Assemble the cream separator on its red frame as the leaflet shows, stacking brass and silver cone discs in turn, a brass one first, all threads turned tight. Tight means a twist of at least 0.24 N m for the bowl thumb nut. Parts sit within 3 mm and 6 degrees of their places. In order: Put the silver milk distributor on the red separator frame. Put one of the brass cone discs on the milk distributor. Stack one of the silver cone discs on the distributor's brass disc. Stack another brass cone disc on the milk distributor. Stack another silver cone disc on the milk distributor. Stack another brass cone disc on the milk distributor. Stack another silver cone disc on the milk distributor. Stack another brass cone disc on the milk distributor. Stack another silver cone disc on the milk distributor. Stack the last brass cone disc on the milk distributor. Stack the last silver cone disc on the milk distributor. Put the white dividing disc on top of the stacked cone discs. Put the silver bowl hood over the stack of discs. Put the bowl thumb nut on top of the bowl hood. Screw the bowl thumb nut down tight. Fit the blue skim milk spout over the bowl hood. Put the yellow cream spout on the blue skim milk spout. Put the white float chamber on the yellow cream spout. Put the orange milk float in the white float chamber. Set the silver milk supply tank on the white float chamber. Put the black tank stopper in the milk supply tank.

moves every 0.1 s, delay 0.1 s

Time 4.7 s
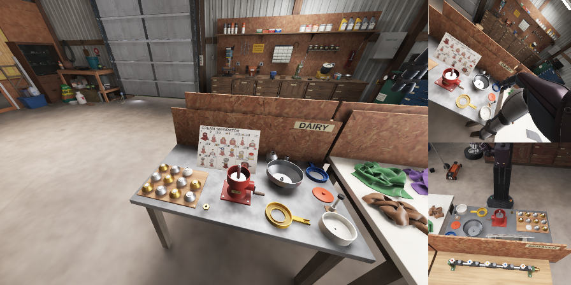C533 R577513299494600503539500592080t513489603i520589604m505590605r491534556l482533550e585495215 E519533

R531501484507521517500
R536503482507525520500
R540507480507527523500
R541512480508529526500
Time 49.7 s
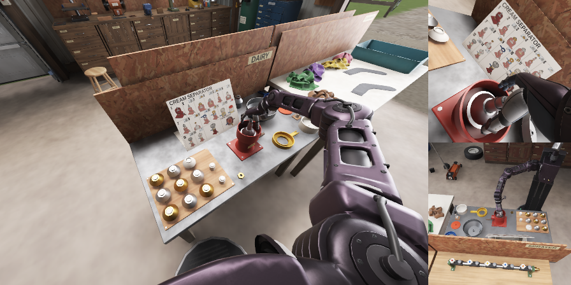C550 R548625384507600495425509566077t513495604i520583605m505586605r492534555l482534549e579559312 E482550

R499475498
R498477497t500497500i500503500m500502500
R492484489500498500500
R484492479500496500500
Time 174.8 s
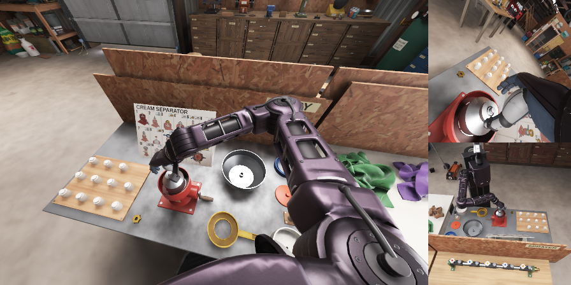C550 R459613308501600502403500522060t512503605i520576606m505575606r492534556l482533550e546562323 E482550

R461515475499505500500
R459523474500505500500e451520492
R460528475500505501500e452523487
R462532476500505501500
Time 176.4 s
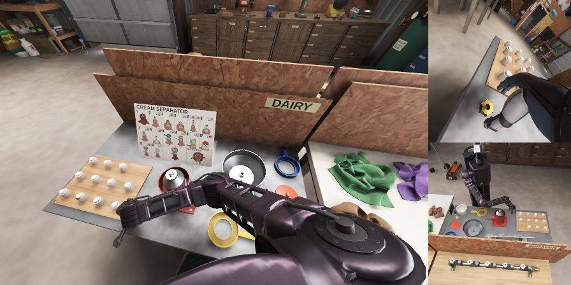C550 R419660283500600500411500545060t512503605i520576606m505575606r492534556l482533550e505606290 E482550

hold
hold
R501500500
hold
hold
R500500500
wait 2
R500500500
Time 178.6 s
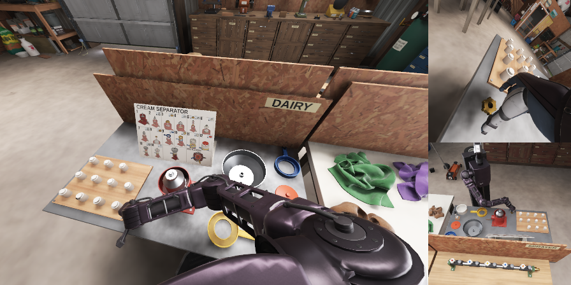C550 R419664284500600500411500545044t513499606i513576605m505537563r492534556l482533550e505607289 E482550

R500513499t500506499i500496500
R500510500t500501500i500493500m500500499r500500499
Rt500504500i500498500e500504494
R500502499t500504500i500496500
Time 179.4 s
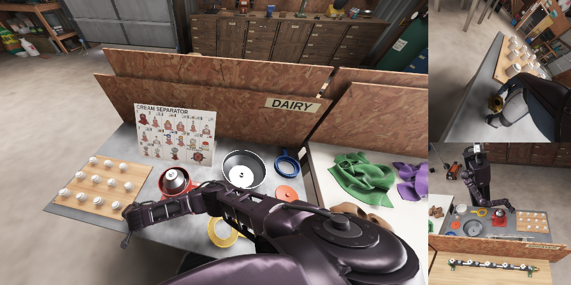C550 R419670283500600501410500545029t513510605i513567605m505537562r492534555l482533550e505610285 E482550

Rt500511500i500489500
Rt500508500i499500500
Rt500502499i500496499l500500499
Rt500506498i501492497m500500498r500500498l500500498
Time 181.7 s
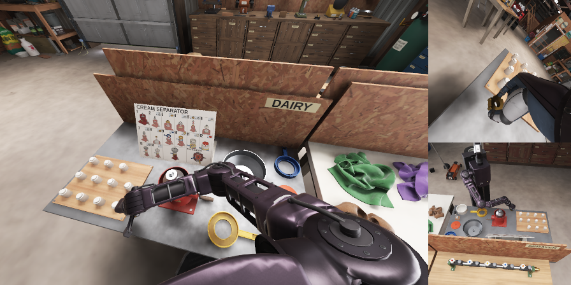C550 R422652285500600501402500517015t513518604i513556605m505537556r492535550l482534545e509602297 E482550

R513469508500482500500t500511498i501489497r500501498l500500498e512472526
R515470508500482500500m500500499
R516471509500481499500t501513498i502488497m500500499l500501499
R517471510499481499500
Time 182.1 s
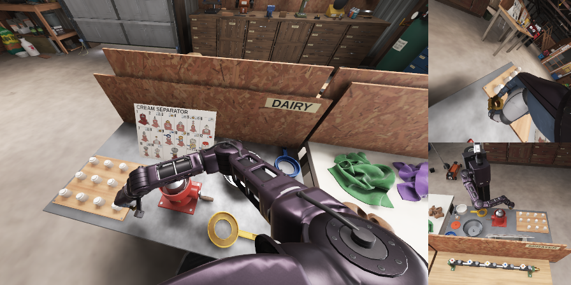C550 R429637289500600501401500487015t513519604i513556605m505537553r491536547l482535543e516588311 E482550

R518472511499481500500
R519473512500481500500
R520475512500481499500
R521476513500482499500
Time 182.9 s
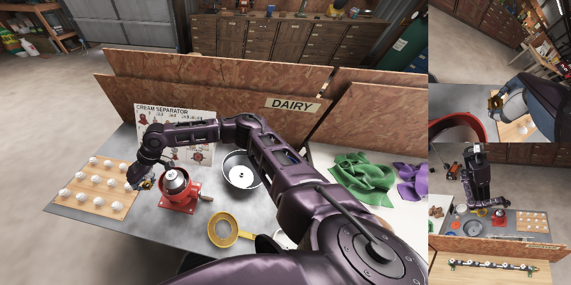C550 R445617300500600500421500439015t513519605i513556605m505538553r491536547l482535543e527574320 E482550

R526482516500481499500
R526485516500481500500e513488504
R525490515500482500500e512485504
R523496514500484499500e508484504
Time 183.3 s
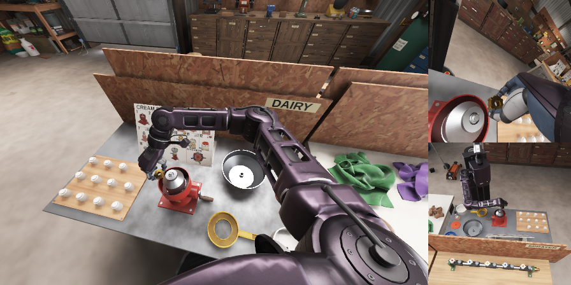C550 R456610306499600501440500420015t513519605i513556605m505538553r491536547l482535543e533569321 E482550

R516504510500488499500e504491502
R508508505500492499500e499496501
R503506501500496499500
hold
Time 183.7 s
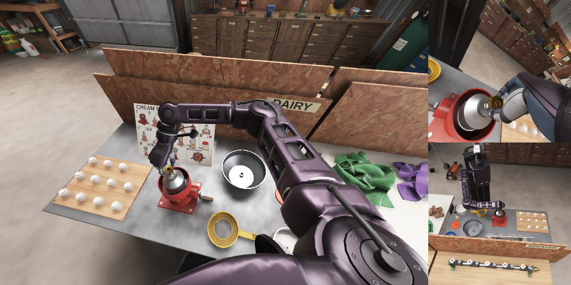C550 R462612310500600500454500411015t513519605i513556605m505538553r491536547l482535543e535565322 E482550

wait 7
R499500498
hold
hold
hold
R499500498
R499501497e500498500
R499502497e498494501
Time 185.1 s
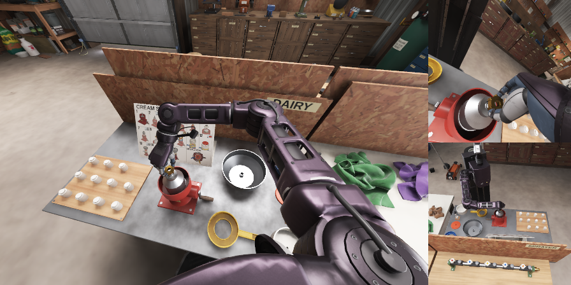C550 R462612310500600500454500411015t513519605i513556605m505538553r491536547l482535543e535565322 E482550

R499503497e499493501
R499504498e498495501
R499503498e500497500
R500503499e500498500
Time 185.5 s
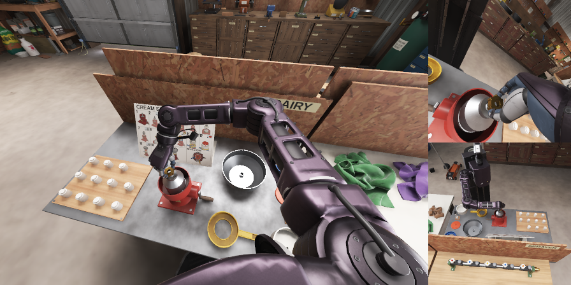C550 R462614309500600500454500411015t513519605i513556605m505538553r491536547l482535543e535562323 E482550

R500503499e500497500
R499504499e498495501
R499504498e500499500
Re499501500
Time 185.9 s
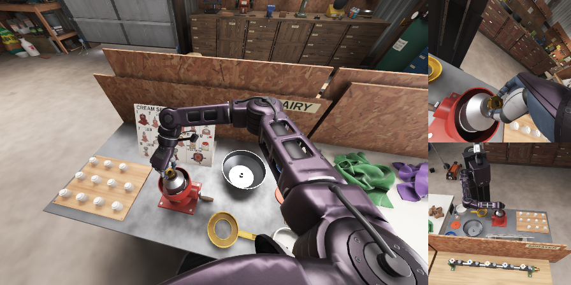C550 R462616310500600500454500411015t513519605i513556605m505538553r491536547l482535543e534561323 E482550

R499499499
hold
hold
hold
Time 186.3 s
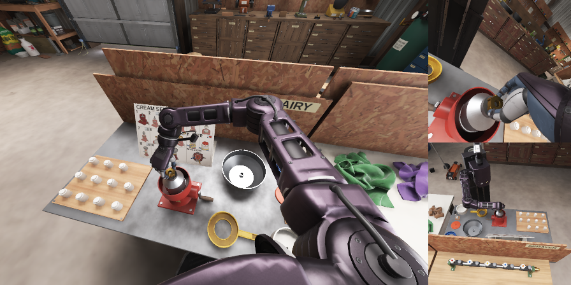C550 R462616310500600500454500411015t513519605i513556605m505538553r491536547l482535543e534561323 E482550

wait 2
R498500499500521500500
R498500499501542500500
R499500499501547500500e528482501
R499500499500545500500
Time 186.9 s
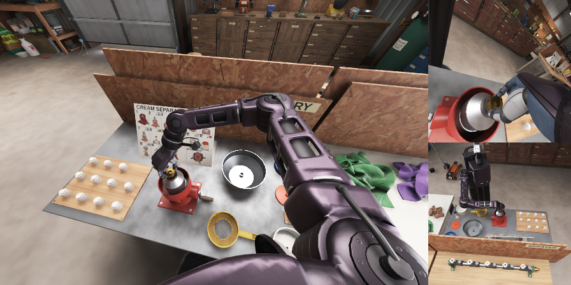C550 R462616310501600501424501435015t513519605i514556605m505538553r491536547l482535543e540560323 E482550

R498500499500543500500
R498500499499540501500e509492500
R499500499499539501500
R499500499500543500500t503512497
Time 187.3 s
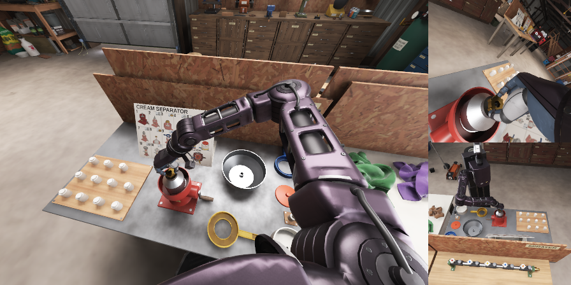C550 R462616310501600500400501491015t512519605i514555605m505538553r491536547l482535543e546552323 E482550

R498500500500549500500
R498500500500553500500e481522500
R498500500501550500500t504510498i501491497e467503501
R498500500501534500500t501504499i500496499e472494501
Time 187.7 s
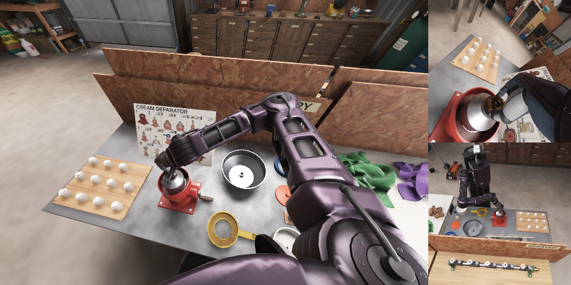C550 R461616310500600499418501558015t511519604i514556605m505538553r491536547l482535543e544560323 E482550

Rt500499500i500501500
Rt500498500i500504500
Rt501496500i500506500
Rt502486500i500517500m500499504r500499503l500499501
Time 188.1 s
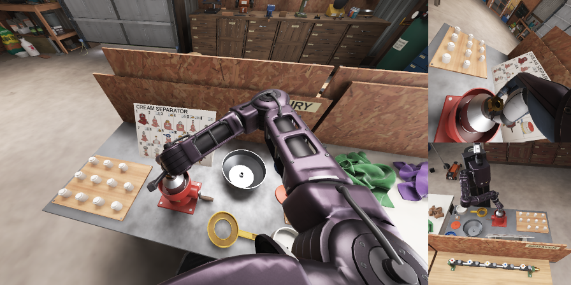C550 R461615310500600500431500573020t510516604i513559605m505538553r491536547l482535543e537558323 E482550

R500500499t503484499m500499506l501498504
Rt502491500m500499506l500499503
Rt501498500m500500505r500498503l500500504
Rt500502500r500498503l500499503
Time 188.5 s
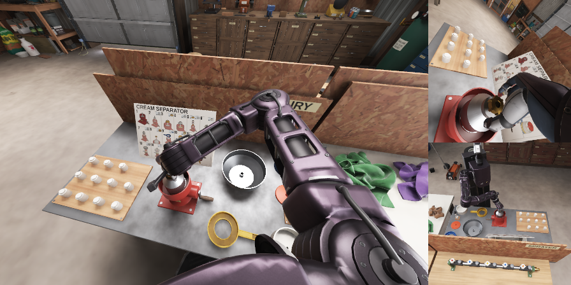C550 R461616310500600500431500573039t513503604i513574605m505536559r492535550l482534546e537558323 E482550

Rm500500502r500498503l501499503
Rr500500502l501499502
Ri499500500m500500501
Rr500501501l500500501
hold
R500499498r500501501
R505499493e500493500
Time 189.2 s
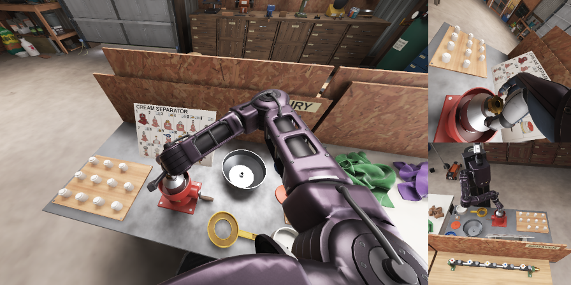C550 R461616310500600500431500573038t513505604i512574605m505536562r492533555l482533550e537558323 E482550

R511499489r500500501e503492500
R514499494500497500500
R514499501500494500500
R514500503500492500500
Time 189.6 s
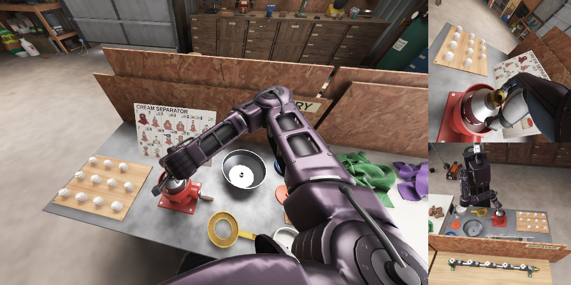C550 R466615308500600500430500572038t513505604i513575605m505536562r492534555l482533550e540556324 E482550

R515500500500491500500i500497500
R514500495500491500500i500496500
R511500490500491500500i500494500
R506500487500491499500i501492500
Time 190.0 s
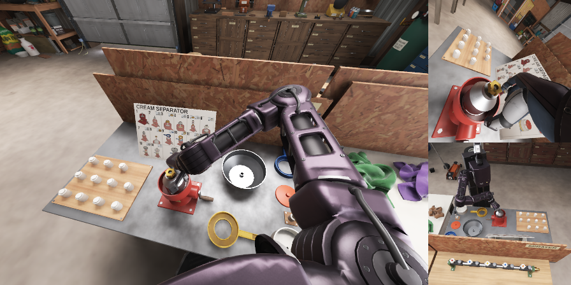C550 R471615308500600500422500563040t513505604i512579605m505536562r492534556l482533550e549555323 E482550

R502500485500491499500i502491501
R496500485500491500500i503492501
R490500486500490500500
R487500492500490500500i503499501e491495501
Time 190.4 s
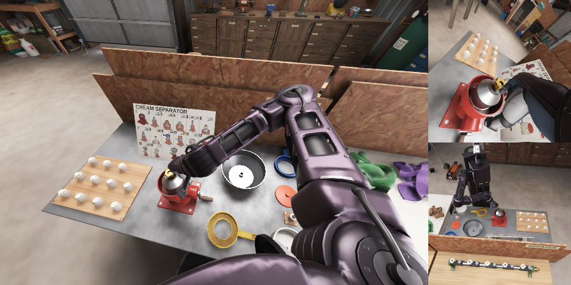C550 R473615304500600500415500553036t513505604i511570605m505536562r492534556l482533550e550554322 E482550

R486500498500490500500i502502501
R487500504500491500500i502505500
R488500508500491500500i501506500
R491500512500491500500i500508500
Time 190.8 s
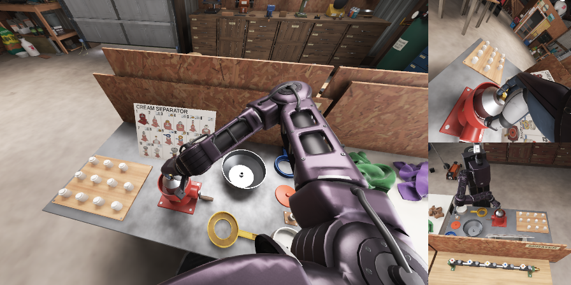C550 R468615303500600500409500541034t513505604i514566606m505536562r492534556l482533550e547552323 E482550

R494500516500492500500i499510500
R500500518500492500500i499509499
R505501517500492500500i498506499
R509500514500492500500
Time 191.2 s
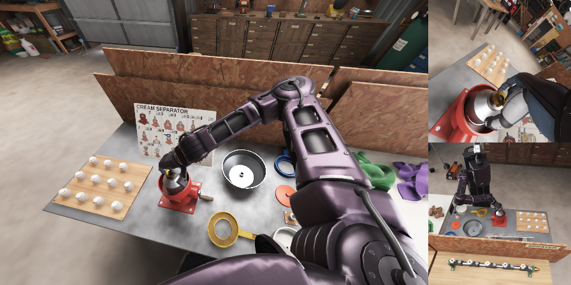C550 R466616309500600500404500528038t513505604i515574606m505536562r492534556l482533550e549549323 E482550

R512500510500492500500i498501500
R513500506501492500500i498498500
R514500501500492500500i497495500e509488496
R513500496500492499500i498493500e508488497
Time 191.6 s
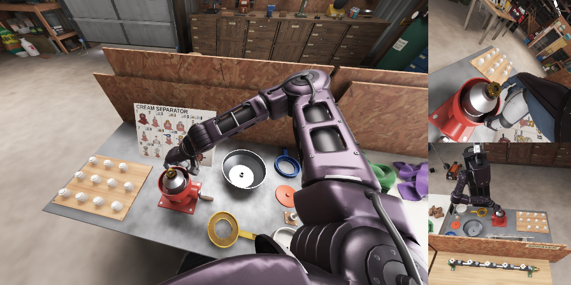C550 R470616313500600500401500516042t513505604i514581605m505536562r492534556l482533550e554545322 E482550

R511500491500492499500i500490501e507492498
R506500487500491500500i502490501e502494499
R501500483500490500500i503490501
R495501482499490499500i503494501
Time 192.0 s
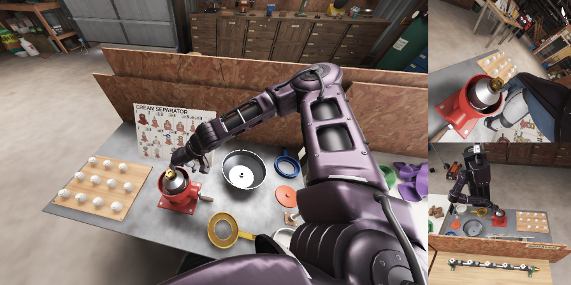C550 R475616311500600501400500505038t513505604i510574605m505536562r492534556l482533550e556542320 E482550

R489500487500490499500i502500501
R487501493500490499500i502503501
R486501499500491500500i501507500e484495502
R486501504500492500500i501509500e488501502
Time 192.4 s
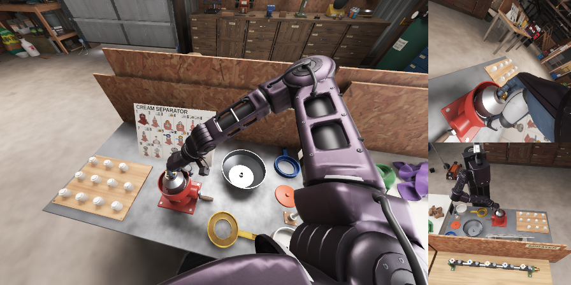C550 R471616307500600501400500490033t513505604i513564606m505536562r492534556l482533550e550539322 E482550

R486501509500491500500i499511500e490505502
R488500514500491500500i499512500e495509502
R493500517500492500500i497509499e500513502
R499500517500492500500e505514501
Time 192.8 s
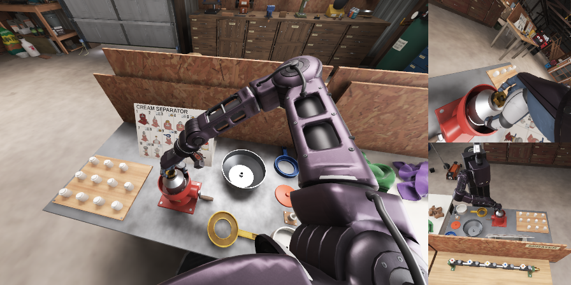C550 R466616310500600500403500477037t513505604i515574606m505536562r492534556l482533550e546540323 E482550

R503500515500492500500
R503500509i498497500
Ri499495500
Ri499495500
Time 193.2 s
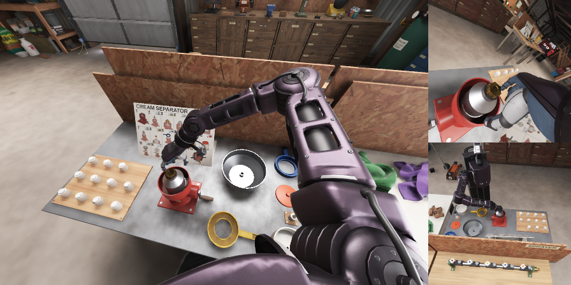C550 R467615316500600500406500467041t513505604i512580605m505536562r492534556l482533550e549545322 E482550

Ri500496500
R499500499501499500500
R504500502501496500500i501499501
R509500504500493500500
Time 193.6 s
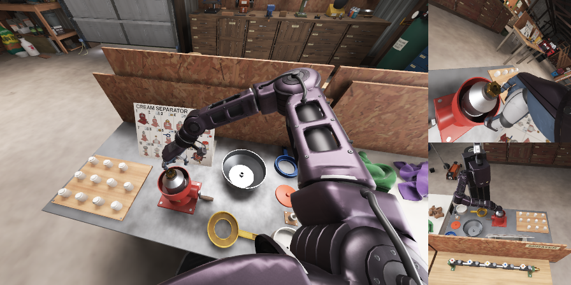C550 R467616316500600500406500467038t513505604i512574605m505536562r492534556l482533550e549545323 E482550

R512500503500492500500
R512500499500492500500i501495500
R511500494500491500500i502493500
R509500489500491499500i504493501
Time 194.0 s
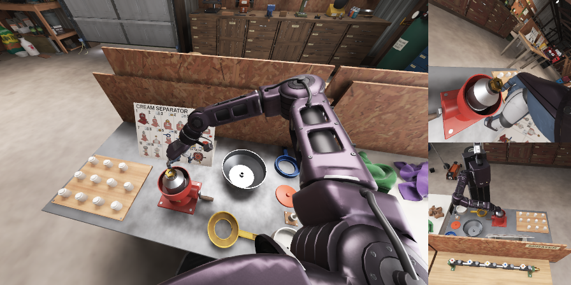C550 R471616318500600501410500457039t513505604i510578605m505536562r492534556l482533550e553549322 E482550

R504500484500490499500
R498500485500490500500i503500501
R492501487500491500500
R489501490500491500500i502504500
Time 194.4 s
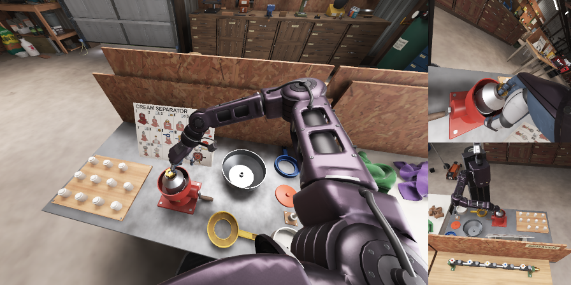C550 R473616314499600501416500445035t513505604i513568606m505536562r492534556l482533550e553550322 E482550

R486500494500491499500i501506500e482503503
R483500498500491499500i500508499e479501503
R483500503500492500500i500509499
R484500509500492501500i499509499
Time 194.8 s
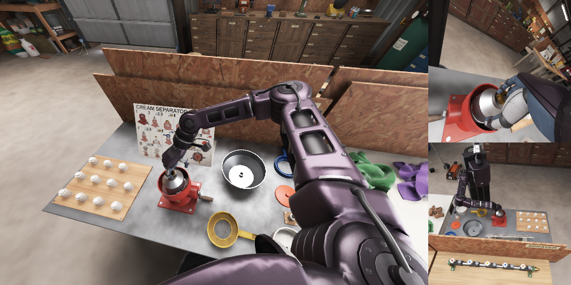C550 R468617311500600500424500435035t513505604i516569606m505536562r492534556l482533550e546552323 E482550

R488500513500492500500
R492500515501492500500i498503500
R497500515501492500500i497501500
R501500514500492500500i497498500
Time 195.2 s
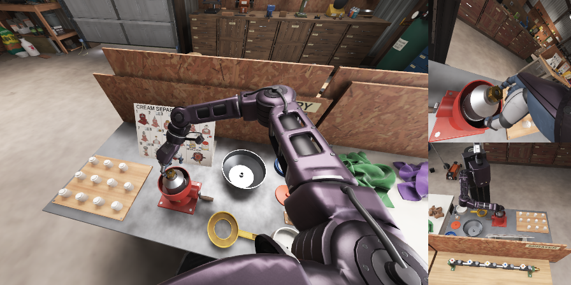C550 R464617316500600500433500426040t513505604i516578605m505536562r492534556l482533550e539556323 E482550

R506500511500492500500i497495500
R510500508500492500500i497493501
R512500503501492500500i499491501
R513500498501491500500i502490502
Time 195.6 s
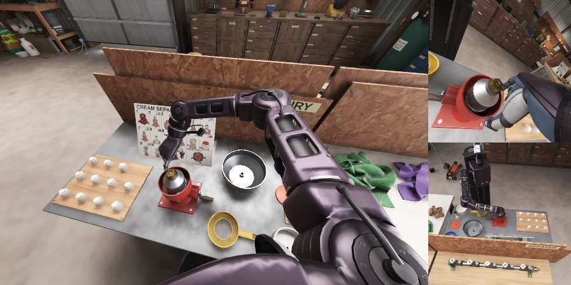C550 R466617321499600500444499417041t513505604i509580604m505536562r492534556l482533550e539558323 E482550

R513500491500490499500i503489501
R512501485500489499500
R504500485500490499500i502499500e496497500
R497501486500491499500i502502500
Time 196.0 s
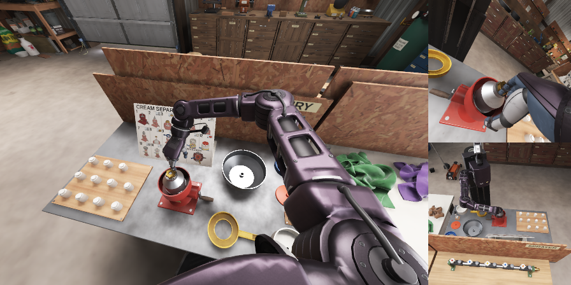C550 R470617319499600500455500411035t513505604i511568605m505536562r492534556l482533550e539557323 E482550

R491501487500491499500i502504500
R487500489500491500500i501507500
R484500492500491500500i500510500
R481500497501492500500i499512500e475498498
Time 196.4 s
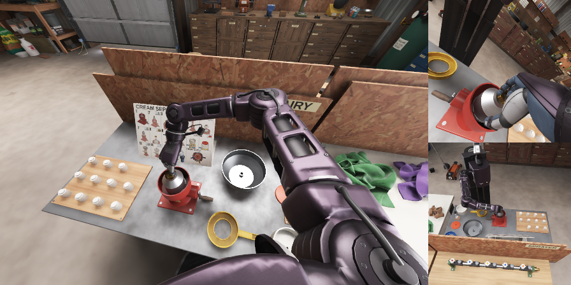C550 R468617315500600500466500406033t513505604i515564605m505536562r492534556l482533550e534557323 E482550

R480500503501492500500i497510500e473493497
R482500507500492500500i497505500e474496496
R489499505500495501500
Ri497499500
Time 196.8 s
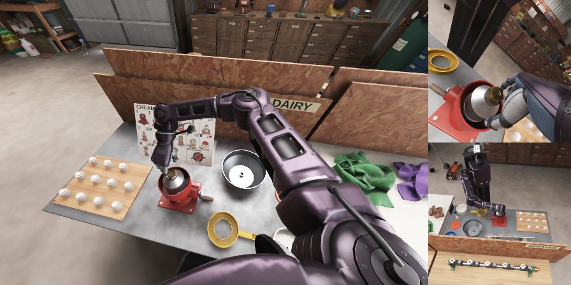C550 R461617315500600500479500402040t513505604i514578605m505536562r492534556l482533550e524556322 E482550

R496499497i498497500
R493500493i499496500
R500500487i500496500
R511500482i501497500
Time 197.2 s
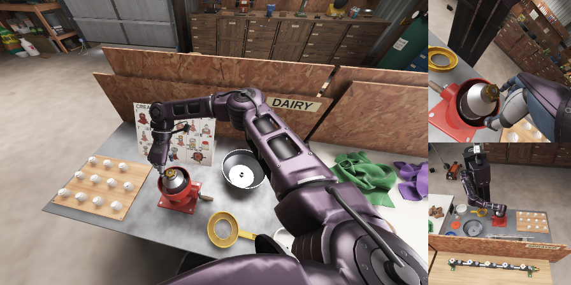C550 R459616314499600500480500402039t513505604i511576605m505536562r492534556l482533550e523556322 E482550

R512500487
R505500494
hold
hold
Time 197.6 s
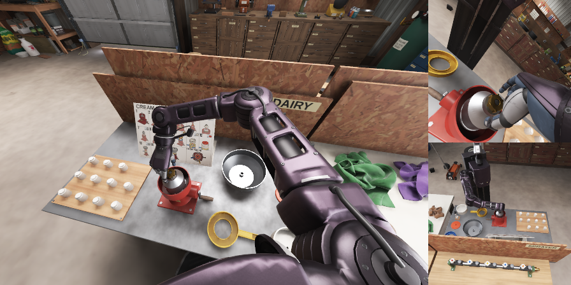C550 R462617310499600500480500402037t513505604i512574605m505536562r492534556l482533550e526556322 E482550

R499499499500503500500t500505500i500495500
R500499499500507500500
R500499499500511500500i500495500e509494501
R500500499500512500500t500501500i500499500
